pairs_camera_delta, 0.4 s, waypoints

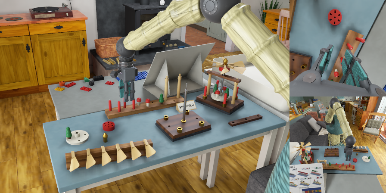R -83 -6 1303, -1 89 45, -45 -41 79, 36. Base. Camera 705, 1 -89 -45

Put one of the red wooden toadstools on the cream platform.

position x=+93 y=-36 z=+65 rotation rx=-0.3 ry=+3.5 rz=+1.4 | base forward=+0 left=+0 turn_left=+0.0
